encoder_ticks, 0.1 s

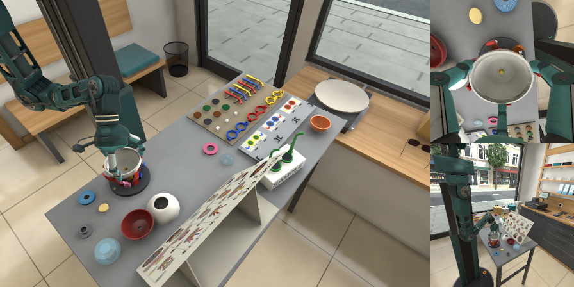R joints -114 -5 119 -38 -96 -119, 26 283 108, 0 0 -100, -73 -68 0, 106, tips 0 -63 153, 52 30 153, -53 31 152. Torso joints 826. Base. Camera 224 821 759, -51 -41 -75, -63 78 1
749,1988,3398,1620,951,693,106,0,-63,153,52,30,153,-53,31,152,826,0,0,2048

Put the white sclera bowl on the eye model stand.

749,1986,3391,1620,957,698,92,0,-46,152,28,19,151,-29,16,150,826,0,0,2048
